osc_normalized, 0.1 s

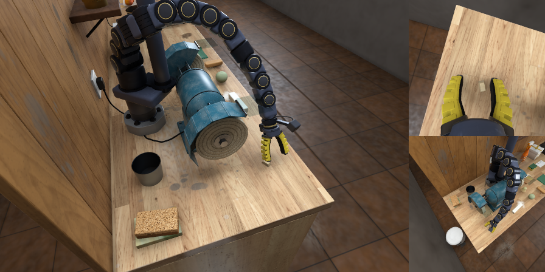R -1 527 55, 31 38 -87, 81 -58 3, 48. Camera 526 600 630, -61 -38 -70, -47 88 -7

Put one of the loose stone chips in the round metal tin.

[0.002, 0.001, -0.003, 0.000, 0.000, 0.000, -0.05]
